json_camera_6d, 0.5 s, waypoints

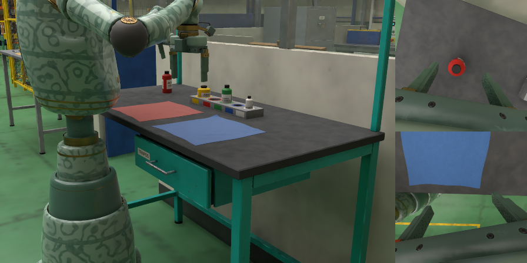R -27 -170 1316, 1 96 26, 76 16 -63, 110. L -143 -366 2116, 18 87 46, 64 25 -72, 82. Base. Camera 1242, 0 -96 -26
{"right": {"position": [-0.027, -0.170, 1.316], "rotation": [0.646, -0.209, 0.735, 0.764, 0.162, -0.625], "gripper": 0.110}, "left": {"position": [-0.143, -0.366, 2.116], "rotation": [0.744, -0.423, 0.517, 0.644, 0.246, -0.725], "gripper": 0.082}, "base": [0.000, 0.000, 0.000]}

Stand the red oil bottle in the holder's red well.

{"right": {"position": [-0.026, -0.170, 1.315], "rotation": [0.646, -0.208, 0.735, 0.764, 0.161, -0.625], "gripper": 0.110}, "left": {"position": [-0.157, -0.339, 2.111], "rotation": [0.816, -0.313, 0.486, 0.560, 0.216, -0.800], "gripper": 0.082}, "base": [0.000, 0.000, 0.000]}
